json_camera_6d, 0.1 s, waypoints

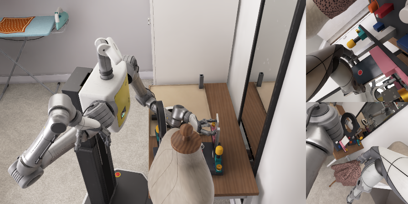R -246 168 1263, -5 88 48, 88 -19 43, 104, tips 9 -10 133, 25 112 135, 7 113 135, -11 113 131. L 350 142 1801, 100 0 -9, 7 -64 77, 66, tips 11 -7 134, 26 -89 135, 6 -89 135, -11 -46 60. Base. Camera 1515, -4 -76 -65
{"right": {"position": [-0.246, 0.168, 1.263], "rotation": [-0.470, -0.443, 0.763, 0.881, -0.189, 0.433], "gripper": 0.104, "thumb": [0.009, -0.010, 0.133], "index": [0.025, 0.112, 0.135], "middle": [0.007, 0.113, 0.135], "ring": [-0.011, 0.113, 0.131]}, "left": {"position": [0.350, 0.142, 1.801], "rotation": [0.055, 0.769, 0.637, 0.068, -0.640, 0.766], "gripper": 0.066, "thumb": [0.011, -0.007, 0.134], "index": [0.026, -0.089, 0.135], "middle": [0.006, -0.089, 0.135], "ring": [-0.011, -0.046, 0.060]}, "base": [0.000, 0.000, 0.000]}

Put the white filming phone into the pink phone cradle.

{"right": {"position": [-0.246, 0.168, 1.263], "rotation": [-0.468, -0.446, 0.763, 0.882, -0.185, 0.433], "gripper": 0.104, "thumb": [0.009, -0.010, 0.133], "index": [0.025, 0.112, 0.135], "middle": [0.007, 0.113, 0.135], "ring": [-0.011, 0.113, 0.131]}, "left": {"position": [0.350, 0.144, 1.804], "rotation": [0.050, 0.767, 0.640, 0.067, -0.642, 0.764], "gripper": 0.052, "thumb": [0.012, -0.044, 0.128], "index": [0.025, -0.072, 0.134], "middle": [0.005, -0.072, 0.131], "ring": [-0.011, -0.046, 0.060]}, "base": [0.000, 0.000, 0.001]}
